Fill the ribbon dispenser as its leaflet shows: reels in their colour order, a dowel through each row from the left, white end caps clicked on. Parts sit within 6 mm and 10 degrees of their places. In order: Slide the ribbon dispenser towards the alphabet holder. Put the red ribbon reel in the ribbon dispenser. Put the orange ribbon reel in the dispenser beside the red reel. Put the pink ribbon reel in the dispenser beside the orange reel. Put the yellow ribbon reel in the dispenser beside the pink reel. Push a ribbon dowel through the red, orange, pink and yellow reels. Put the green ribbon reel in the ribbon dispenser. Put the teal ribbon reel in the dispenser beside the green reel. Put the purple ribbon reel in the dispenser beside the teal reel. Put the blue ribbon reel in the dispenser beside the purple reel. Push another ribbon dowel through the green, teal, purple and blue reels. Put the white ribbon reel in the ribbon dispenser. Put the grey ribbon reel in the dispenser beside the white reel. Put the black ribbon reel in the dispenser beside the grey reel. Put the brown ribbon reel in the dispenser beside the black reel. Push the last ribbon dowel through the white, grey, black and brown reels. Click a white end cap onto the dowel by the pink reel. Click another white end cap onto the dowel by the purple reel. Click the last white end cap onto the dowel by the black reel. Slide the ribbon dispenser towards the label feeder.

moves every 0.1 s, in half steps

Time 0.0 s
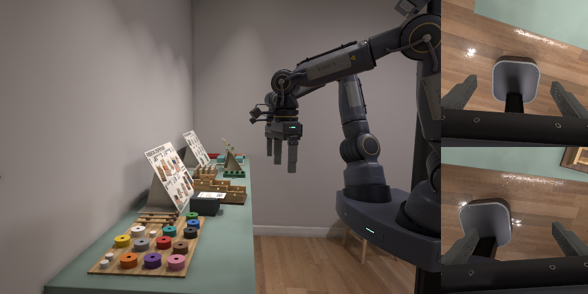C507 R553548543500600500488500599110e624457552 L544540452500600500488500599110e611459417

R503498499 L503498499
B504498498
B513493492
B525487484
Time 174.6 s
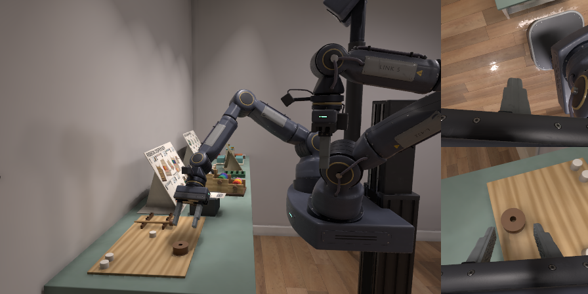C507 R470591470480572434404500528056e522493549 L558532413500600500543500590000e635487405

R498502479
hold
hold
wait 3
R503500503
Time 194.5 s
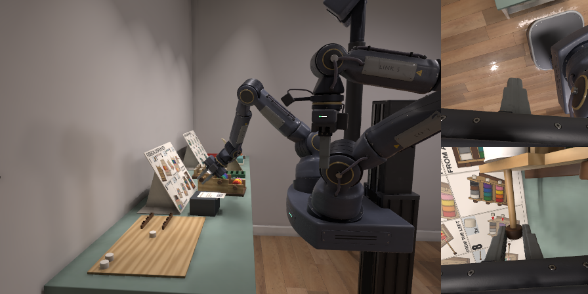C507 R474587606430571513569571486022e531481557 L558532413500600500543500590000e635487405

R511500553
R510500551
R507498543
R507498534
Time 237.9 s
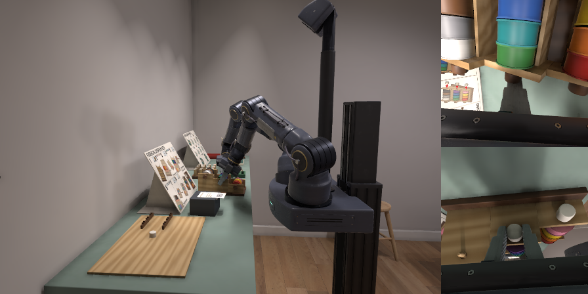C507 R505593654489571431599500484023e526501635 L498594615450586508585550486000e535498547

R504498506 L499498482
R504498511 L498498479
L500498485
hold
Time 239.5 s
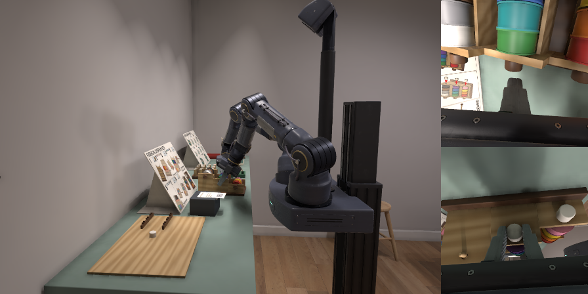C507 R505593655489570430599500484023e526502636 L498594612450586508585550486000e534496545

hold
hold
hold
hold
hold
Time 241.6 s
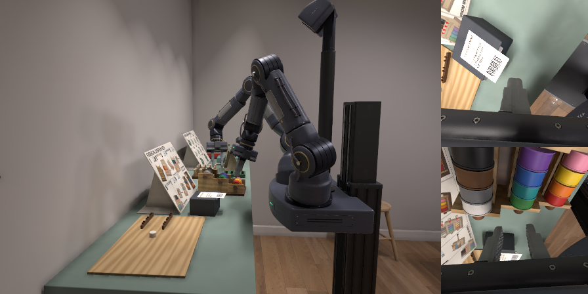C507 R495573624505590458599500513034e542470616 L518570561469595490590533530000e541465510

R463500387529476504500 L550448393503468488500
R462500384528474506500 L550446391504468486500
R461502386529474509500 L550448391506466487500
R461504386528474510500 L552448392506466487500
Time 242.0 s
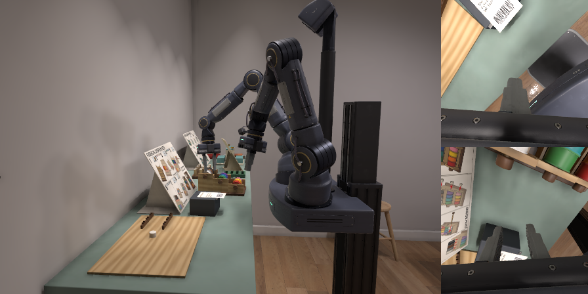C507 R486574599507598480595500532034e541466602 L528559538480597488582523552000e550456486

R462508384528474510500 L552446392506466487500
R463508387527476512500e481502404 L550448393507468490500
R463510387527476514500e483506396 L550448393507468490500
R464510390524476515500e487514396 L548448397507468490500
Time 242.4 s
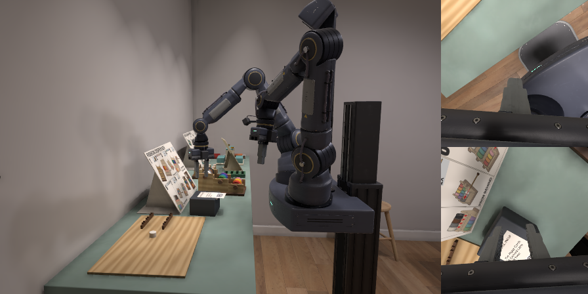C507 R478576578501600499588500547034e537466581 L537549518489599490571515569000e569456458

R461514386523474517500 L548446397509468491500
R460514388523474517500 L550448397510468491500
R462514389522474519500 L548450401509470491500
R463516387522474520500 L541454413508472492500
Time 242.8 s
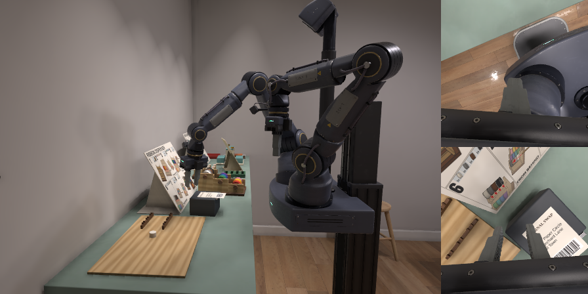C507 R468580550485597518576500565034e535472557 L548537492498600497551504586000e597470437

R462518389522474520500 L533462430507478494500
R460518388521474522500 L526472450504484495500
R460518388518474523500 L517482471501490498500
R459520386517474525500 L508490488
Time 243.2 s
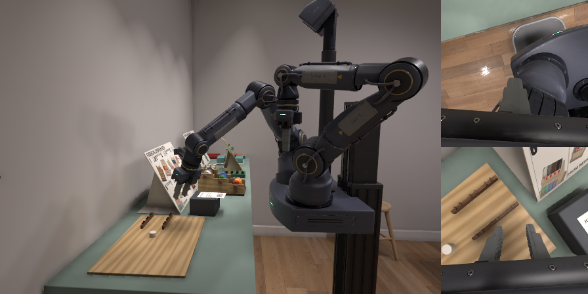C507 R458584524465590528561499579034e538485534 L552532482500600500541500591000e610480431

R460520388517474525500
R460522384516472527500
R461522391512474527500
R466518404509476524500
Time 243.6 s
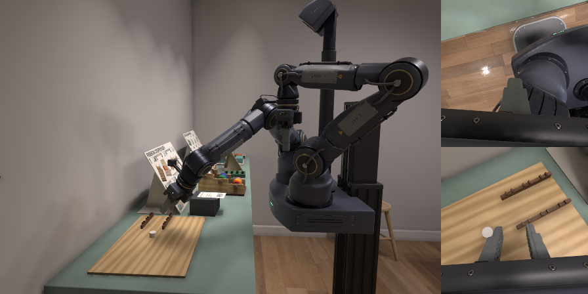C507 R449589500444578529545499589034e541503518 L552532482500600500541500591000e610480432

R471514422508480521500
R480510445506486516500
R488504468502492510500
R492500488
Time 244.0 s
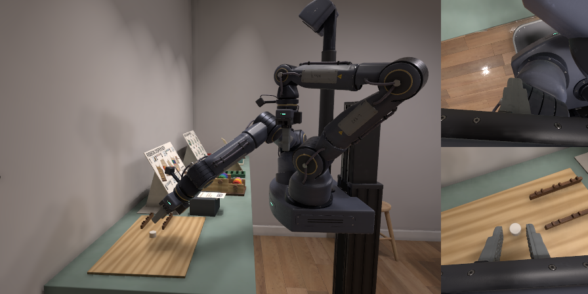C507 R445591489434570526537500593034e542515513 L552532482500600500541500591000e610480432

hold
R501498503
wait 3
R500498504 L503500503
R499498506 L502500505
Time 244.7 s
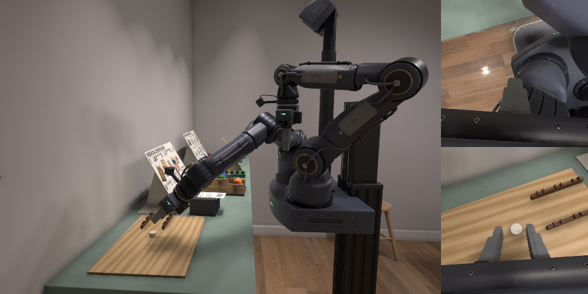C507 R445591489434571526537500593034e542515513 L552532482500600500541500591000e610480432

hold
hold
R501500503
R498512504
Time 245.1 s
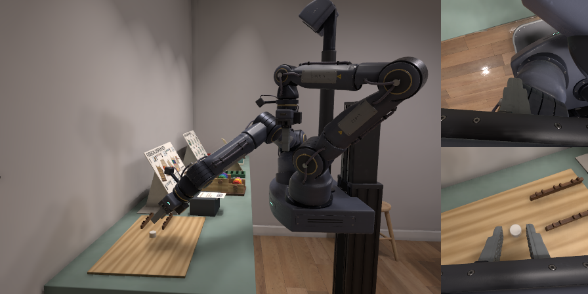C507 R445592489434571526537500593034e542515513 L552532483500600500541500591000e610480432

R493526506
R490538507500498500500
R489542506
R488536508
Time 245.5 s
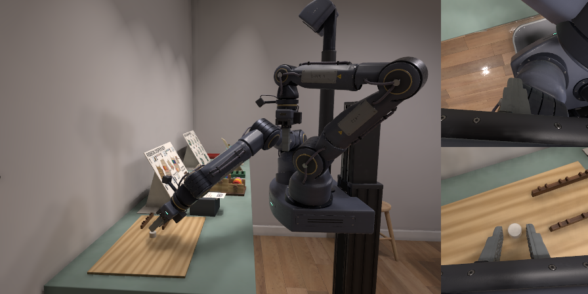C507 R442600490434571526536500593034e539521513 L552532483500600500541500591000e610480432

R490530507
R493524506
R493520506
R497510503
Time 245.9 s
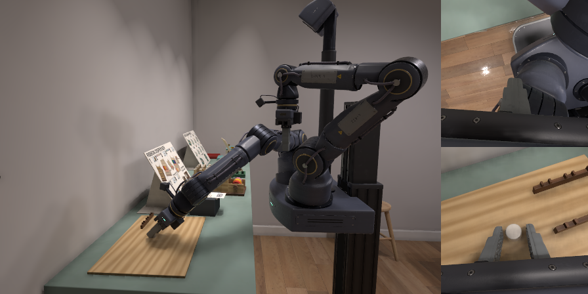C507 R440606491434571526536500593034e537526514 L552532483500600500541500591000e610480432

R500502500
R502498501
R501498503500500500466
hold
hold
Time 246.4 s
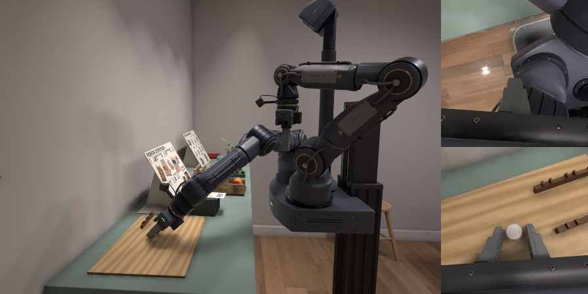C507 R440606491434571526536500593034e536527514 L552532483500600500541500591000e610480432

hold
hold
hold
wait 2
R502480501
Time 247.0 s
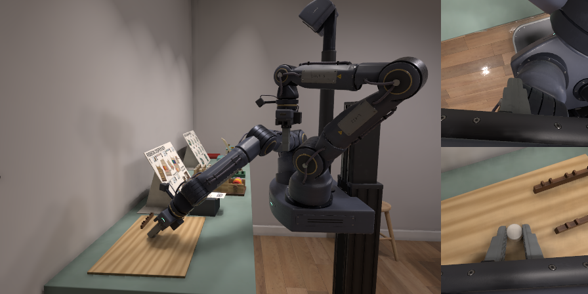C507 R440606491434571526536500593023e536527514 L552532483500600500541500591000e610480432

R503458503
R507432518497504497500
R512416538495510491500
R519424570492516483500
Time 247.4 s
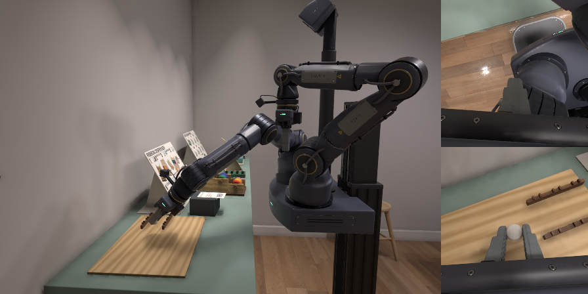C507 R441592495437573526539501592023e538514516 L552532483500600500541500591000e610480432

R529442603489522475500 L500500504
R532460619488526473500 L495504515498504499500
R534470626486528472500 L485510528496508500500
R534476625484528473500 L472518549493514506500
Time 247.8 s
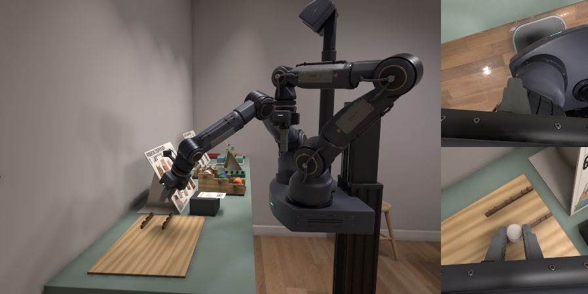C507 R448583519456586528555500584023e535493529 L550533486500600498544501590000e606477433

R534476625481528474500 L461524568490520507500
R534476625480528476500 L452530584488526508500
R534478625478528475500 L443536595487530510500
R533478622477528477500 L441538599489532510500
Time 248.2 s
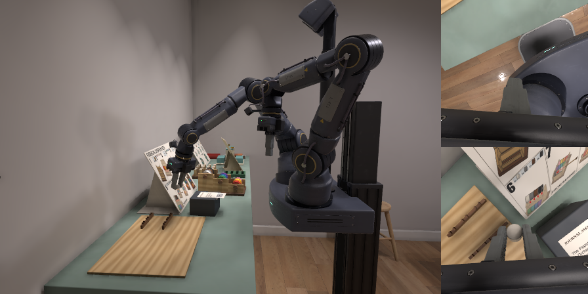C507 R455577545478595520571501570023e531479550 L540540503494599490559512580000e585462445

R534480620477526477500 L440538600488532512500
R536480621477526479500 L441538603490532513500
R535482623476528481500 L439540604490534513500
R532486619475526482500 L439538602491532516500
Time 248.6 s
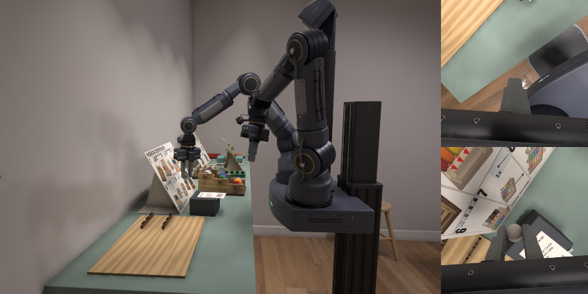C507 R462573571496600505584501554023e530471574 L527549525482597484575524562000e559455469

R533486618474526484500 L438538601493532516500
R535488618473526486500 L437538603493532516500
R534490616473526488500 L438538601493532516500
R533492618473526488500 L437538603495534517500
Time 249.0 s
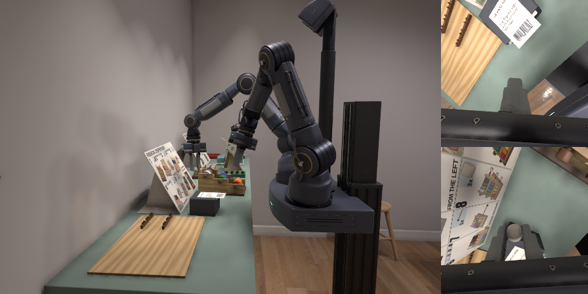C507 R470571598505599484593501536023e532470595 L513558547468593484584536541000e543459493

R532492615472526490500 L438536600495532517500
R533494613473526492500 L438536600496532518500
R534496616472526494500 L435538602496534518500
R532498615470526493500 L435538602498534519500
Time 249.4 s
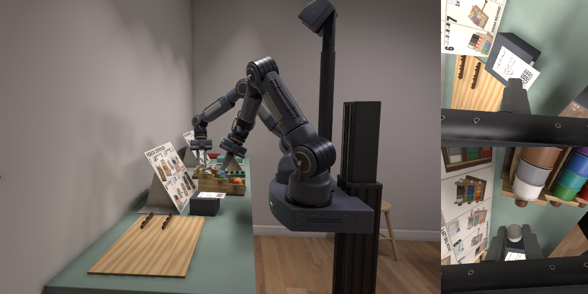C507 R477570623506592462598501517023e533475613 L500566570454588489586547519000e536468513

R532498615469526495500 L436538601498532519500
R533500613470526498500 L438536600501530518500
R533502613470526500500 L444536598502530516500
R528512604471524500500 L449536591502526516500
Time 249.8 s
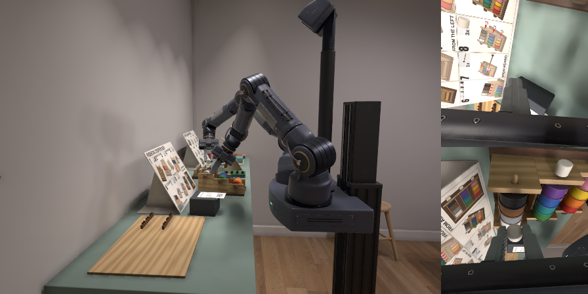C507 R484570649498581441600501497023e533488631 L487575592443582500582557499000e532480529

R523528591476522500500 L453536586502522514500
R513552565482516501500 L461538579502518510500
R503570537488510501500 L469538569501514507500
R499562513495506502500 L482530551502508505500
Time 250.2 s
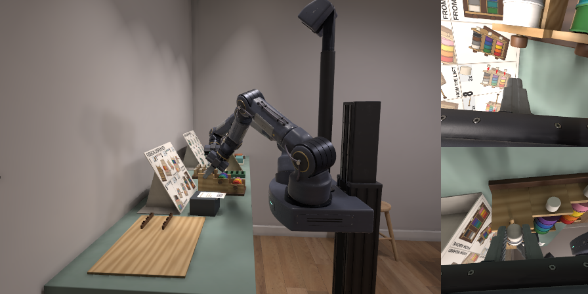C507 R487581664490571430599500485023e533506645 L478584609438578509577563489000e530494541

R498546499 L491522535
R498522495 L497510516
hold
hold
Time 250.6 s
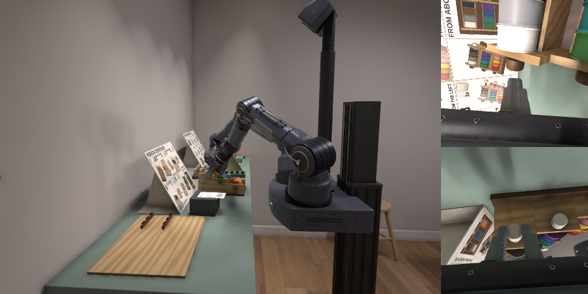C507 R486587664488571430599500484023e532511646 L477588614437577510576564488000e530500544

hold
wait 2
R503496493 L502496495
hold
hold
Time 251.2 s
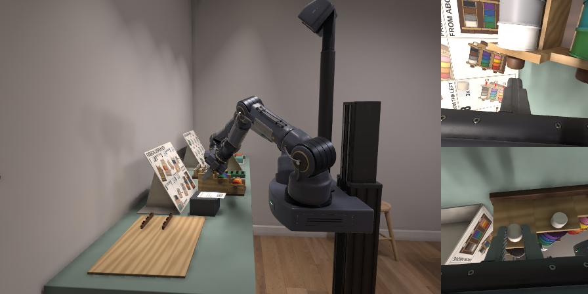C507 R487587664488571430599500484023e532510646 L477588614437577510576564488000e530499544

hold
R500496491 L502498505
R497494481 L503498512
R496494479 L504500515
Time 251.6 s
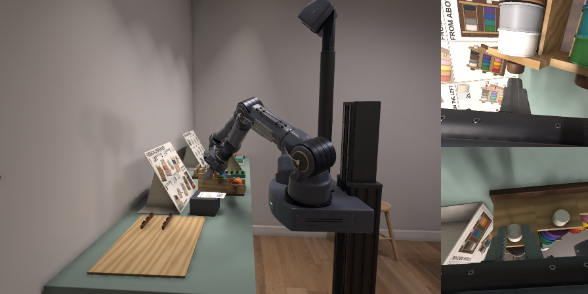C507 R486587662488571430599500484023e532508645 L477587616437577510576564488000e530500545

R499498482 L504500515499500502500
R498498484 L504500515
R498498484 L505498513
R500496485 L503498508
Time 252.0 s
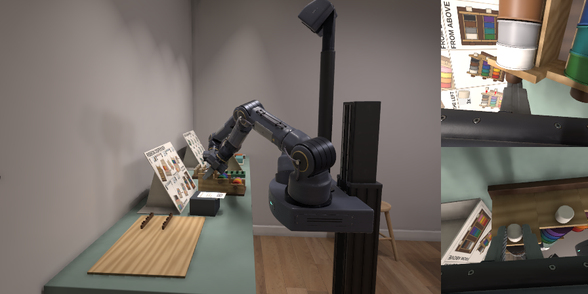C507 R485587658488571430599500484023e531506644 L478588619437577510576564488000e531503547

R500496485 L503498508
R499498482 L502498510502502501500
R499498478 L505496513
R497498477 L504496515
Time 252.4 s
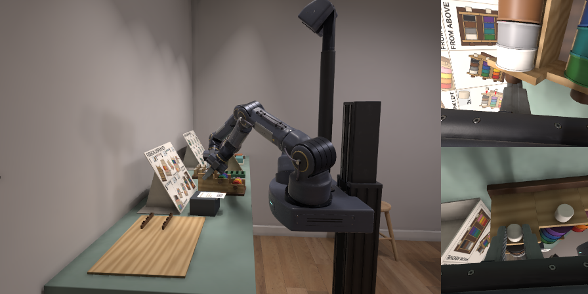C507 R485587658488572432599501483023e532504643 L478588620436577509575564488000e531504548

hold
R499500482 L504496511
R499500488 L505496504
R500500496 L503496497
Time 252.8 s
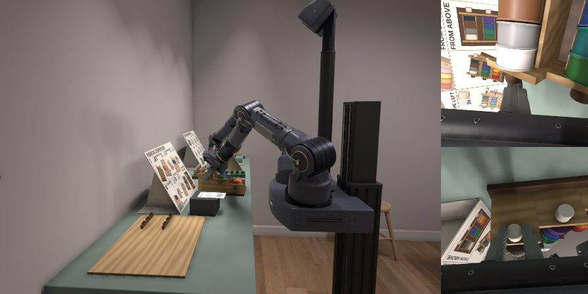C507 R485587658488571431599500484023e532504643 L478588620436577510575564487000e531503548

R502498501 L500496489
R503498508 L497498481
R504498511 L499498478
R504498511 L500498485
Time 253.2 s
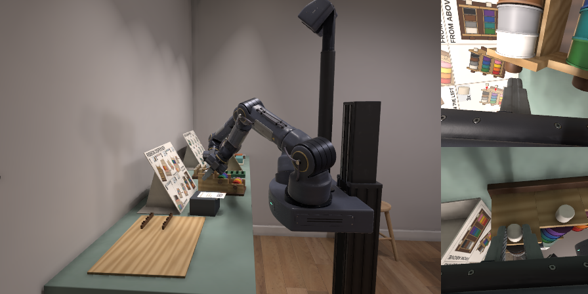C507 R485587659488570430599500484023e531506644 L477588616436576511575565488000e531501546

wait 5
L503498499
hold
hold
R503498499500500500500 L503500499
hold
